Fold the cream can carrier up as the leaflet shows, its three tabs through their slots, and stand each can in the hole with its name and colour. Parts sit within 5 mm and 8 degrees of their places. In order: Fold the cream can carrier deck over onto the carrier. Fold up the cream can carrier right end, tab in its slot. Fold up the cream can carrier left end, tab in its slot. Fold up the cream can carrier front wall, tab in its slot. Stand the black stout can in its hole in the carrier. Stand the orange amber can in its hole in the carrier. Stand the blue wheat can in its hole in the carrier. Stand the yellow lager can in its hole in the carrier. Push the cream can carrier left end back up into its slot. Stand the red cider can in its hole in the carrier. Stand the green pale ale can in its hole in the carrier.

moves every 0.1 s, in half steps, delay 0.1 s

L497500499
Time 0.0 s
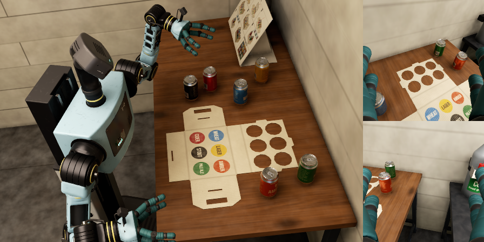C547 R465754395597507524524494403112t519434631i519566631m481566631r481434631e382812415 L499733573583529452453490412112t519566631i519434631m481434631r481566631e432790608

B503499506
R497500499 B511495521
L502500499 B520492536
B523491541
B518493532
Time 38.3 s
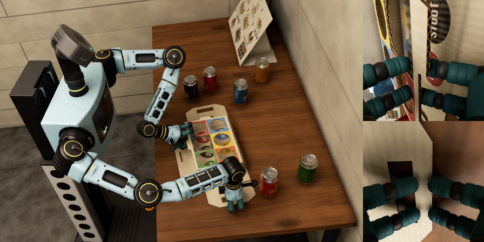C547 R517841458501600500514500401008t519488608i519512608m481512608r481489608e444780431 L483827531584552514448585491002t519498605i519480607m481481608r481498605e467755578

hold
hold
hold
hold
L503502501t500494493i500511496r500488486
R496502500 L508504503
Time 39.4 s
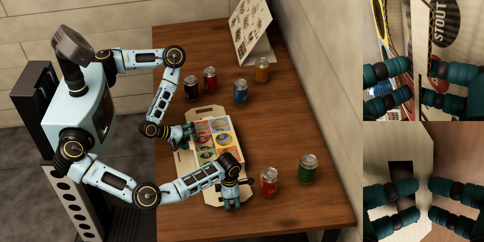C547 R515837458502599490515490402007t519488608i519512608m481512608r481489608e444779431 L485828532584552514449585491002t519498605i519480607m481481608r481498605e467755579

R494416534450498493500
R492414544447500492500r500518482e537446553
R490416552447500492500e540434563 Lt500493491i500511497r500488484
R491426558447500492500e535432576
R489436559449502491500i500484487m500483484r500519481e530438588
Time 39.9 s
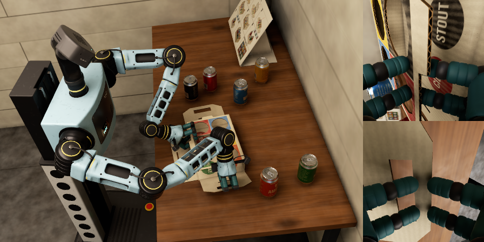C547 R514820464508588453514453413007t519488609i519511607m481511607r481488610e451769441 L485828532584552514449585491002t519498605i519480608m481481608r481498605e467755579

R491450554457502494500e520448586
R492464544466502494500t500511492i500488492m500487490r500516486e512462574
R494476529t500504497i500496498m500495497r500506495e506476548
Rt500499500i500501501m500501501r500499500e506482530 Li500511497m500512493r500488482
Rt500497500i500504501m500504501r500497500
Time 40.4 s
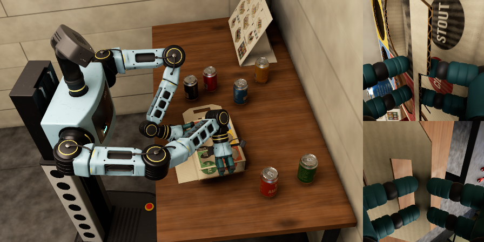C547 R513813471510576436512435425007t519487610i519511606m481511607r481488610e454762452 L485828532584552514449585491002t519498605i519480608m481481608r481498605e467755579

Rt500494500i500506501m500506501r500494500
Rt500486502i500515504m500515504r500485502 Lt500493490i500510498
R499498498i500513504
R500502491510500502500
R504506485523500502500i500505502
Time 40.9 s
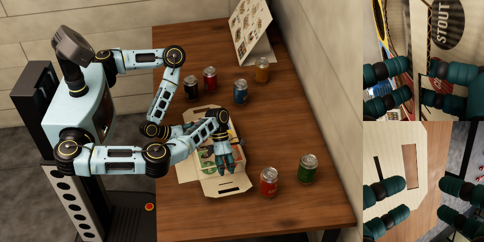C547 R513813472510576435512435425033t519474612i519524610m481524611r481475612e454760453 L486828532584552514449585491002t519498605i519480608m481481608r481498605e467755579

R508514471543500506500m500502501
R512520461563500510500 Li500509499
R516524450577500511500
R518528447586500512500i500501500
R517538447588500512500
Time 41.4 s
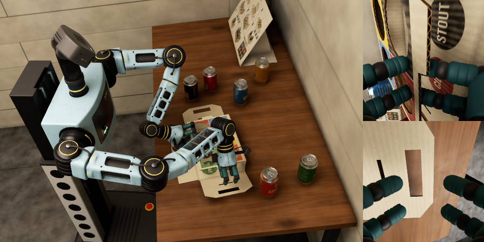C547 R515817466505594465515465408038t519473612i519527612m481527612r481473612e453761440 L486828532584552514449586491002t519498605i519480608m481481608r481498605e467755579

R516552450590500512500
R511572459588500511500
R508586467583502511500 Li500510499m500512494r500488481
R504584476569502509500
R500568487552502506500
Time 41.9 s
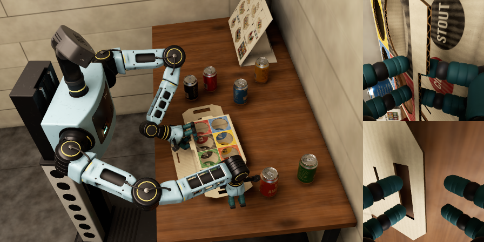C547 R518829459495597523515523404038t519473612i519527612m481527612r481473612e447769426 L485828532584552514449586491002t519498605i519480608m481481608r481498605e467755579

R495544509532502502500
R493520530
R491492545
R491468549499500498500 Lt500493489i500509499r500488480
R491444549493500499500
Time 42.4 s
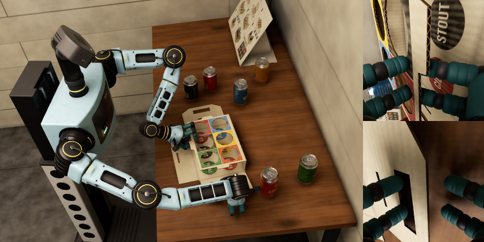C547 R517835463494591540514541410038t519473612i519527612m481527612r481474611e446774428 L485828532584552514449586491002t519498605i519480608m481481608r481498605e467755579

R492424546488500497500r500499500
R490412552483500497500
R488410562481500498500
R487416573481500498500
R486426580484500499500
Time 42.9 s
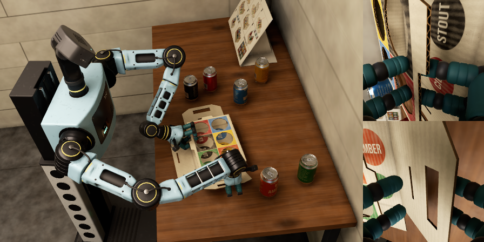C547 R515819475496595530515530406038t519473612i519527612m481528612r481472612e448768427 L486828532584552514449586491002t519498605i519480608m481481608r481498605e467755579

R487440582
R486452580
R489466568
R490478556
R490486547
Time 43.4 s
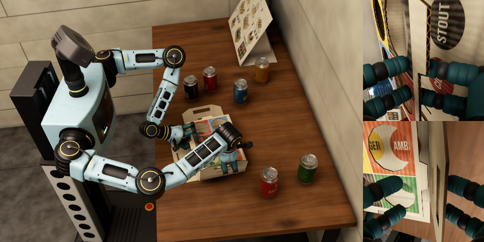C547 R513810488496597526515526405038t519473612i519527612m481528612r481473612e451765433 L486828532584552514449586491002t519498605i519480608m481481608r481498605e467755579

R491490545m500499499
R492492542 Lt500492488r500487479
R492492537
R495494527
R496496515
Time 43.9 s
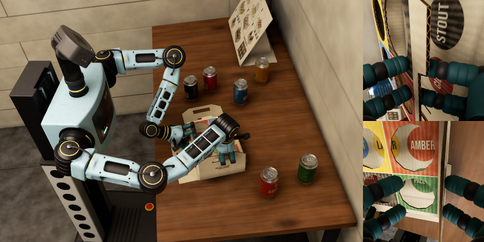C547 R512808496496597526515526405038t519473612i519527612m481528612r481473612e452764438 L485828532584552514449586491002t519498605i519480608m481481608r481498604e467755579

hold
Rm500498498
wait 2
R502502499490498498500 Lt500492487i500512498m500513494r500487477
R506506495480498496500 Lt500493490i500510498m500510495r500489483
R514508487468496493500m500497498 L497500499500500509500t500497497i500503500m500503499r500495495
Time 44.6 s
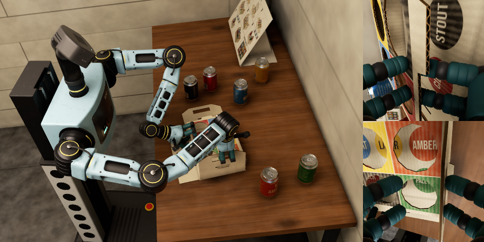C547 R512808497496597525515525404039t519473612i519528612m481528612r481473612e452763439 L485828532585552514449586491002t519498605i519479608m481481608r481498604e467755579

R518510482461496492500 L496500500499500512500t500501500i500499500m500499500r500501500
R517510480459496493500 L494500501499502516500t500503500i500497500m500497500r500503500
R514508482465496493500t500503498i500497498m500497498r500503498 L493498499498502519500t500505500i500496502m500496501r500505500
R507506488 L493498499497500517500t500522501i500482514m500484511r500524502
R503502492488498497500i500497498m500497499r500503498 L490498498496500515500t500525505i500478524m500479520r500532505
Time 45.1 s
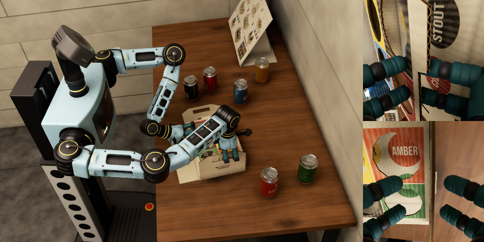C547 R515811494499600502518502402038t519473611i519527611m481525610r481473611e454759447 L485828532581557513443582491008t519501605i519477608m481478608r481501605e467753581

Rt500503499i500497499m500495500r500503499 L476494496t500522505i500487515m500484516r500523505
Rt500503499i500497499m500495500r500503499 L460490495496498506500t500510504i500496502m500494503r500511504
Rt500506499i500496499m500495500r500504499 L456484501493488508500i500506491m500506493r500502502
Rt500505500i500495500m500495500r500506500 L462480509486478511500t500501501i500510488m500512488
Rt500505500i500495500m500495500r500505500 L474474524477464516500i500511488m500511489
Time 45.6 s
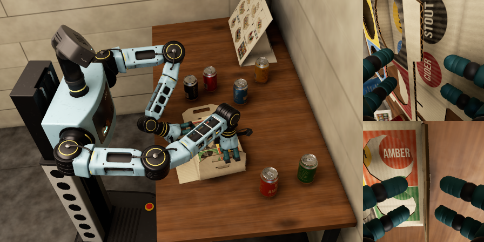C547 R516811493500600497519497402028t519479609i519522609m481519609r481477609e454758449 L480827531576564513437577487049t519527611i519462624m481462622r481527612e467753582

Rt500505500i500495500m500495500r500505500 L482468536470452521500m500507493
Rt500505500i500495500m500495500r500505500 L485464543468446525500
Rt500505500i500495500m500495500r500505500 L489462546464442526500
Rt500505500i500495500m500495500r500505500 L490462547464442526500
Rt500505500i500495500m500495500r500505500 L491462549464440526500t500497498i500502498m500502498r500497498
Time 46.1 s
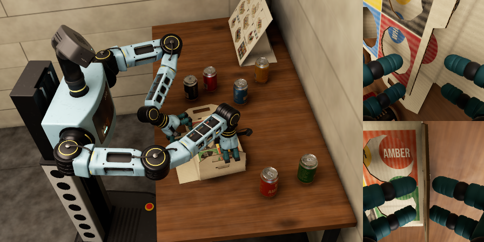C547 R516811493500600497519497402011t519487609i519515609m481512609r481486609e454758449 L475821539558579520437559450039t519527612i519473612m481473612r481527612e462752598

Rt500505500i500495500m500495500r500505500 L498464550464440526500
Rt500505500i500495500m500495500r500505500 L508468554464440526500t500497498i500503498m500502498r500497498
Rt500501500i500495500m500500499r500505500 L525474557461440526500t500497498i500503498m500503498r500497498
Rt500499500i500495500m500500499r500505500 L541480560461440526500t500499499
Rt500503497i500497497m500495496r500503497 L555486562461440526500t500494497i500509495m500510495r500491495
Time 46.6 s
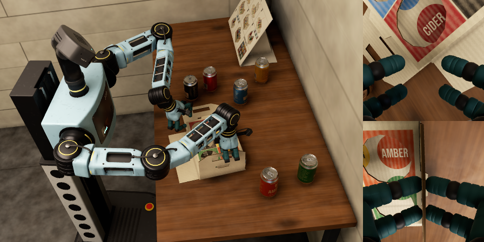C547 R516811493500600497519497402000t519492610i519509609m481508610r481492609e454758449 L476815548537591518454535418033t519524609i519475610m481475610r481524610e453750613

R498500496t500508494i500491492m500487491r500509492 L563490565462440527500t500498499i500503498m500503498r500496498
R501500484t500512490i500485485m500482485r500515485 L568490567462440527500t500500501i500500501m500500501r500501501
R504500467t500512490i500484484m500482483r500516484 L568492567463442525500
R506498453t500511491i500485485m500483484r500516485 L566492563465444524500r500503502
R507498446i500485486m500484485 L560494560467448523500
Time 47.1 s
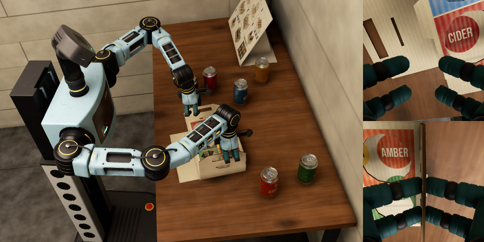C547 R517811491500600497519497402000t519494608i519507608m481506608r481493608e454758448 L487814561514599503489504401027t519522609i519479608m481479608r481521608e441750624

R507498446t500510492 L548494548473458518500m500499500
R507500450 L535494536479468512500
R503502465 L521496521488480508500
R501506479
hold
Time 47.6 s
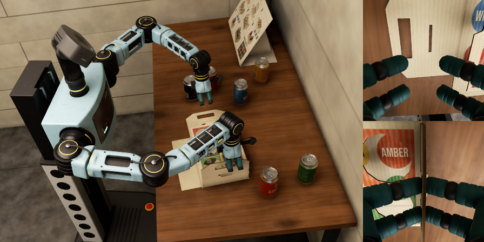C547 R519811482500600497519497402000t519494608i519507608m481506608r481493608e454758442 L497813570503599487517487402028t519522609i519478609m481477609r481522609e437751627

R497504495
hold
hold
hold
L497522508504500500500
L494550516509502500500
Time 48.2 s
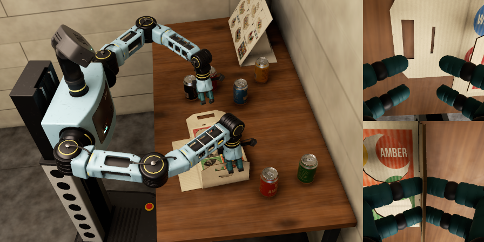C547 R519811481500600497519497402000t519494607i519507608m481506608r481493608e454759441 L497813571502599486519486403028t519522609i519478609m481477609r481522609e437751627

L492584529514502502500e508514494
L491606536519502502500e513520489
L491608536519502502500e513522489
L491596531516502501500e513520489
L493572521
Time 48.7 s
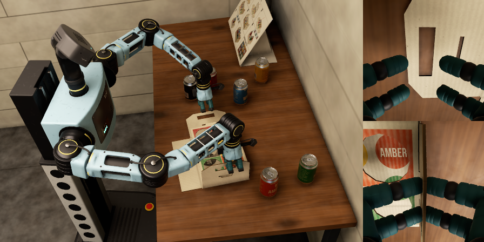C547 R519811481500600497519497402000t519494607i519507608m481506608r481493608e454758441 L496830577500600496518496402028t519522609i519478609m481477609r481522609e439754626

L495552512506502499500
L495538504
L496532502t500495500i500505500m500505500r500495500
L497522499502500499500
L499512498t500495500i500505500m500505500r500495500
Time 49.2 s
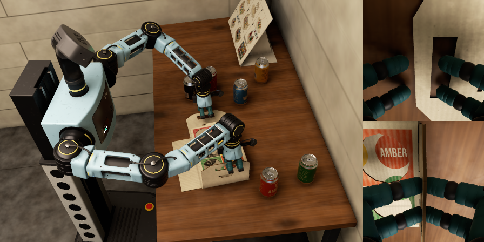C547 R519811481500600497519497402000t519494607i519507608m481506608r481493608e454758441 L495841579500600500517500401024t519520609i519480609m481479609r481520609e440756624

Lt500495500i500505500m500505500r500495500
Lt500495500i500505500m500505500r500495500
Lt500495500i500505500m500505500r500495500
Lt500495500i500505500m500505500r500495500
Lt500499500i500499500m500499500r500496500
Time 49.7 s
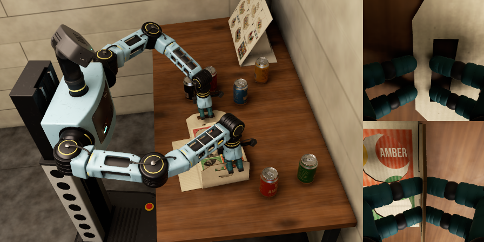C547 R519811481500600497519497402000t519494607i519507608m481506608r481493608e454758441 L495841579500600500517500401010t519512609i519486609m481486609r481513609e440757624

Li500501500m500501500r500499500
L497504499t500498498i500504497m500504497r500497498
Rt500510493i500484485m500484486
hold
Lt500498499
Li500504498m500504498r500497498
Lt500497499i500505498m500505498r500496498
L497502499
L499492498508500503500t500496498i500506497m500506497r500495497
L498478496517500503500i500507496m500507496
L498454492529500506500i500508495r500494496
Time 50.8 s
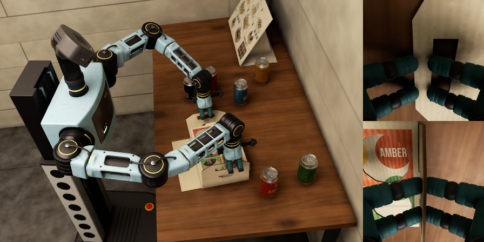C547 R519811481500600497519497402000t519494608i519507608m481506608r481493608e454758441 L495841579500600502517502401008t519511608i519488608m481487608r481511608e441757624

L500434487541500507500t500495497m500508495r500493496
L502422477548500508500
L504416467551500509500t500494496i500509494m500509494r500492494
L506414457553500508500
L507416450553500508500t500493495i500510493m500510493r500491493
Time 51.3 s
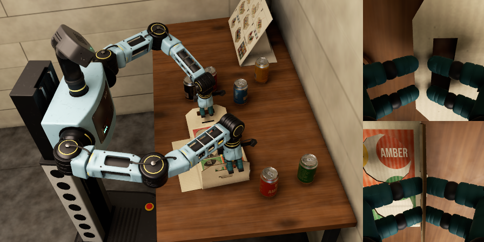C547 R519811480500600497519497402000t519494608i519507608m481506608r481494608e454758441 L496827576494594533516533407007t519511609i519488608m481488608r481511609e451753614

L508424443554500509500t500493494i500511492m500510492r500490492e573472391
Re499498503 L508436443553500508500t500495498i500508496m500508496r500492496e566464381
L507450450546500507500r500493496e552464392
L503462461536500505500t500508504i500489505m500490505r500511505e537470411
L501474475t500518505i500479506m500479506r500521506e522480440
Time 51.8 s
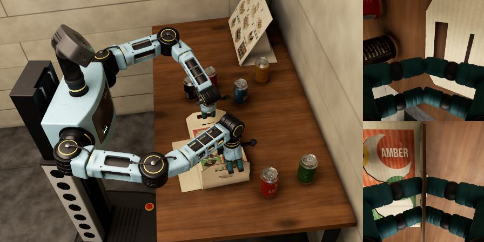C547 R519811480501600497519497402000t519494608i519507608m481506608r481493608e454758441 L497815567490580559513560421000t519506606i519495605m481494605r481505605e462748598

L500484487512500501500t500519505i500479506m500479506r500521506e511480463
Lt500514503i500485504
hold
hold
L498500501498500501500
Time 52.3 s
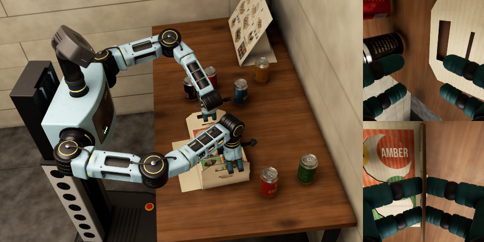C547 R519811480501600497519497402000t519494608i519507608m481506608r481493608e454758441 L498812565489575565513566426037t519527612i519473612m481473611r481527612e465744590

L499502507488500499500t500501500e494490516
L501506515476500496500
L503512530456500492500
Rt500509494i500484484r500516485 L505520542439500490500
L507524550425500488500
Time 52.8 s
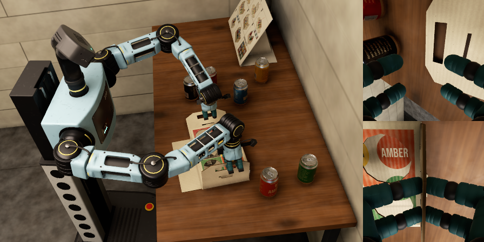C547 R519811480501600497519497402000t519494608i519507608m481506608r481493608e454758441 L498814568491584553514554417038t519527612i519473612m481473611r481527612e463743596

L507530555415500486500
L505540556411500486500
L505552551410498484500
L503570543414498484500
L501584533420498486500
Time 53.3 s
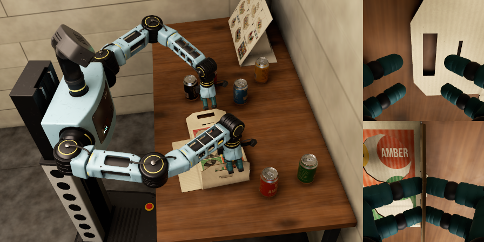C547 R519811480501600497519497402000t519494608i519507608m481506608r481494608e454758441 L499824577500600492516492402039t519527612i519473612m481473611r481527612e440749625

L499580525435498485500
L499566516450498489500
L502540495469498491500
L504520471
L507498459
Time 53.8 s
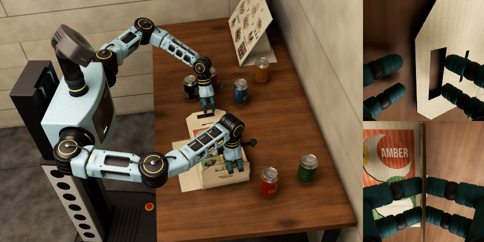C547 R519811480501600497519497402000t519494608i519507608m481506608r481494608e454758441 L500836579506592461516461409039t519527612i519473612m481473611r481527612e432754629

L505480455t500502502i500498502m500498502r500502502
L503462465495500498500
L502448472490500498500t500506505i500494505m500494505r500506505
L502436472490500498500i500494504m500494504
L502432468t500507505i500491506m500491506r500508505
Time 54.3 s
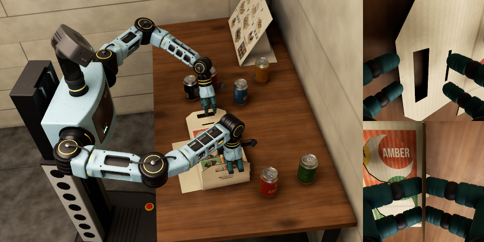C547 R519811480501600497519496402000t519494608i519507608m481506608r481494608e454758441 L501830573508590458515457411048t519531615i519468616m481468616r481531615e433754629

L505430460500500500500i500493505m500493505
L506434453505500502500t500505506i500492508m500492508r500506507
L507442450510502502500t500504505i500495506m500495506
L507448450512502503500t500504507i500497509m500497509r500505509
L504452454517500503500t500504506i500503508m500503508
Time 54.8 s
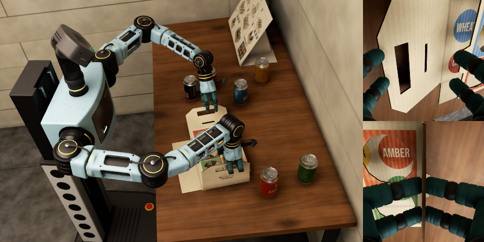C547 R519811480501600497519497402000t519494608i519507607m481506608r481494608e454758441 L502817566508591460516459410072t519540623i519451625m481451625r481539623e434751629

L504456462522500505500t500504507r500505507
L504474462527500505500t500503505i500502502m500502502e549478463
Re501508506 L506496457529500504500t500505503i500499500m500499500r500505503e561480452
L505516455531500505500
L504524458536500505500
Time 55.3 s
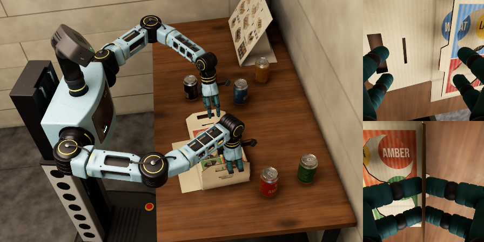C547 R519811480501600497519497402000t519494608i519507607m481506608r481494608e454758441 L503812558504597475516475405077t519546631i519453631m481453631r481546631e443748623

L503522465538500506500r500501500
L504516471541500507500
L502510477543500506500
L501506479546500507500
L500502482546500507500
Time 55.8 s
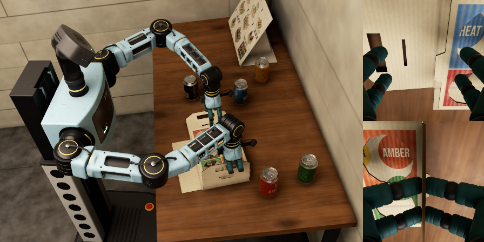C547 R519811480500600497519497402000t519494608i519507607m481506608r481494608e453759441 L504816552499600501517502401080t519548631i519452631m481452631r481548631e455745610

L500500482543500506500
Ri500484483m500484487r500516484 L502498481538500504500
L501498479530500503500
L502496477523500502500
L501498475517500503500
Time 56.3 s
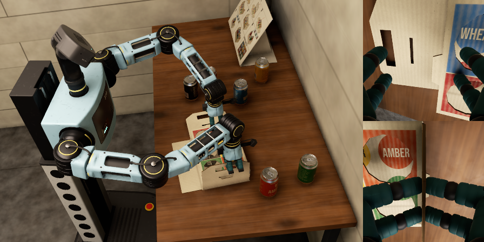C547 R519811480501600497519497402000t519494608i519507607m481506608r481494608e454759441 L505816549495596527517528405080t519548631i519452631m481452631r481546631e463744595

L502498472512500501500r500503500
L503498470507500501500r500505500
L504498467502500499500r500506500
L505498464496500500500
L505498464492500497500r500506499
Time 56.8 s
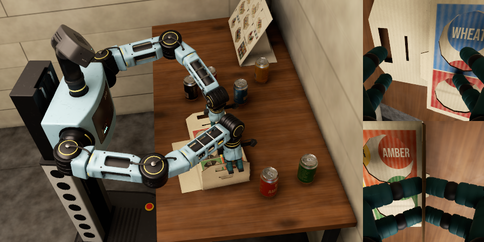C547 R519811480500600497519497402000t519494608i519507607m481506608r481494608e454759441 L506816544494594533516534407080t519548631i519452631m481452631r481546631e466744586

L503498465492500497500r500506499
L501498470492500497500r500503499
L502500477r500499500
Lr500497500
hold
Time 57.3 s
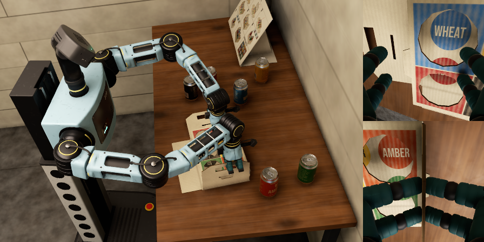C547 R519811480500600497519497402000t519494608i519507607m481506608r481494608e453759441 L507816538495596529517529406080t519548631i519452631m481452631r481551631e467745583

hold
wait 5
L499500503
hold
hold
hold
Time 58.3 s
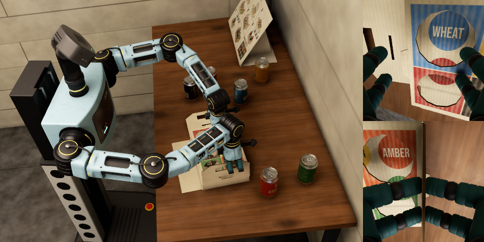C547 R519811480500600497519497402000t519494608i519507607m481506608r481494608e453759441 L507816538495596529517529406080t519548631i519452631m481452631r481548631e467745583

L497498499
hold
L496490506t500492494i500510490m500510490r500488489
L495474518t500488487i500513486m500514486r500485486
L492472542496500500500t500483483i500517483m500518483r500482483
L488484571486500498500t500488489i500510491m500510491r500491492
L482506596479500497500t500496499i500508498m500507498r500493498e458494614
